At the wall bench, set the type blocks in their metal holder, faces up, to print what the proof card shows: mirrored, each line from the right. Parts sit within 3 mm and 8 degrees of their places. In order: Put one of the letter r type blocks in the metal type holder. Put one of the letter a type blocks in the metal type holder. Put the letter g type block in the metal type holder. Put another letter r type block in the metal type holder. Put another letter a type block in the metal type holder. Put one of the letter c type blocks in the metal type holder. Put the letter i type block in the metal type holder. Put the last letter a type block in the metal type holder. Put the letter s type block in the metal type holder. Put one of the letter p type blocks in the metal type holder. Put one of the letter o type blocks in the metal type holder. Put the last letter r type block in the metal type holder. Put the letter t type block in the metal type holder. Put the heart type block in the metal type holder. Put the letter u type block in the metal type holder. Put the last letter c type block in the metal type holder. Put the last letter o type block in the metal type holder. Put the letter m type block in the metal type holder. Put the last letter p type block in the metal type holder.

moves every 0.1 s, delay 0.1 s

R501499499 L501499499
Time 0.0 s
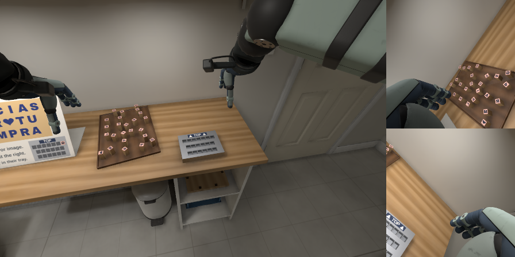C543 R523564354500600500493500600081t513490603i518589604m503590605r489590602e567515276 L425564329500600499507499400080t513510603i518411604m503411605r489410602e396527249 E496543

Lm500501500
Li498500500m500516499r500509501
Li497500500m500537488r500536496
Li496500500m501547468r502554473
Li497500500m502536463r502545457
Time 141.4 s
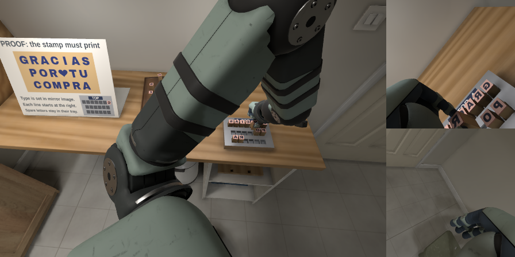C554 R618594207500600500598500521081t513490603i518589604m503590605r489590602e577539141 L554621344500600500496500400005t513473604i513449605m506462552r492464547e519515298 E558554

hold
hold
L498500500
L498502500501499500500
L497506500502498500500
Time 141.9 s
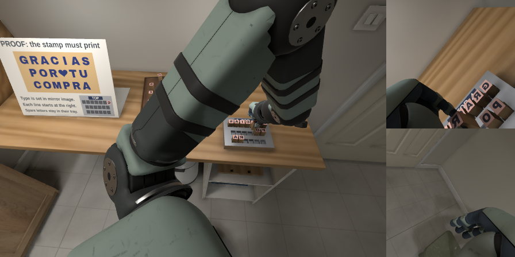C554 R618594207500600500598500521081t513490603i518589604m503590605r489590602e577539141 L554621344500600501496501400005t513473604i513449605m506462552r492464547e519516298 E558554

L497512500502498500500
L498517500
L499518501
L499514501
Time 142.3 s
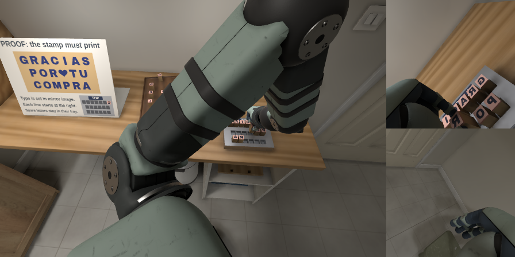C554 R618594207500600500598500521081t513490603i518589604m503590605r489590602e577539141 L553628344500600502497502400005t513473604i513449605m506462552r492464547e524520299 E558554

L498510500
L498508500
L498507500
L499506500
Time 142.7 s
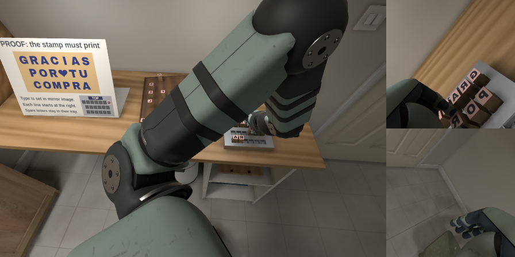C554 R618594207500600500598500521081t513490603i518589604m503590605r489590602e577539141 L553632344500600502497502400005t513473604i513449605m506462552r492464547e526523300 E558554

L499504500
hold
hold
Lt501490497i501510497
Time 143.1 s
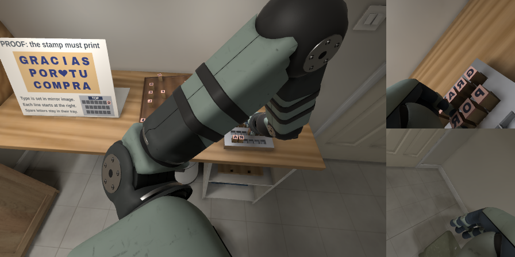C554 R618594207500600500598500521081t513490603i518589604m503590605r489590602e577539141 L553633344500600503497503400005t513473604i513449605m506462552r492464547e527524300 E558554

Lt500497499i500503499
Lt500501500i500499500
hold
Lt500501500
Lt500501500i500499500
Lt500503500i500497500
hold
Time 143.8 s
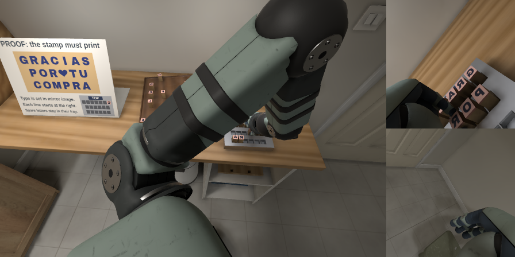C554 R618594207500600500598500521081t513490603i518589604m503590605r489590602e577539141 L553633344500600502497502400008t512475604i513447606m506462552r492464547e527524300 E558554

Lm500501501r500501501
Lm500501505r500501504
L499498501r500502505
L499493501m499500505r500502505
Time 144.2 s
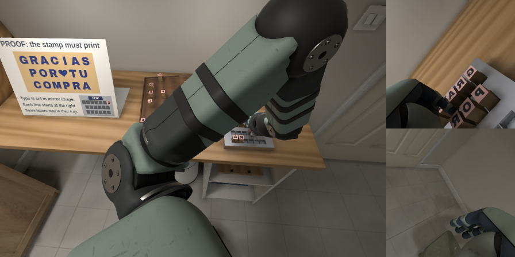C554 R618594207500600500598500521081t513490603i518589604m503590605r489590602e577539141 L553633344500600502497502400011t512478604i513444606m506463555r492465549e527524300 E558554

L499487501m499500503r500501505
L498480500m499499503
L497476500m500500502
L490479505500496500500m500500502
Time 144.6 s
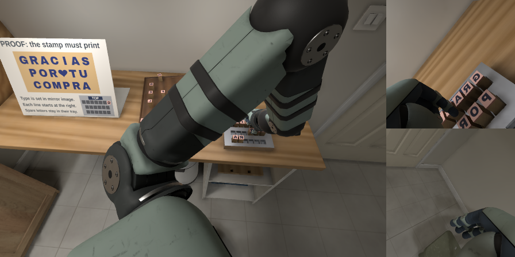C554 R618594207500600500598500521081t513490603i518589604m503590605r489590602e577539141 L553628344500600502497502400012t512478604i513444606m505463559r492467555e524520298 E558554

L481486511500491500500
L469494519500485500500m500500502
L459499525499480500500
L450501530499476500500
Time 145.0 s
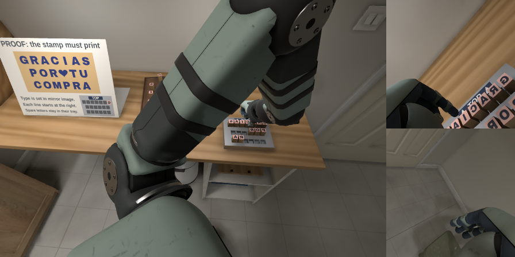C554 R618594207500600500598500521081t513490603i518589604m503590605r489590602e577539141 L546622348500600503509503400012t512478604i513444606m505463561r492467555e519516300 E558554

L445501533499473500500m500500501
L443502534500472500500
L443503533500472499500
L443504533500472499500
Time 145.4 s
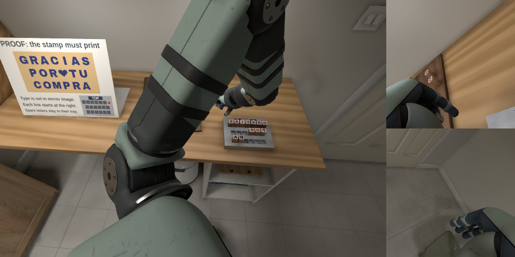C554 R618594207500600500598500521081t513490603i518589604m503590605r489590602e577539141 L521623362499600501550501413012t512478604i513444606m505463562r492467555e511517313 E558554

L444504533499473500500
L449506530499475500500
L456508526500478500500
L467510519500484500500
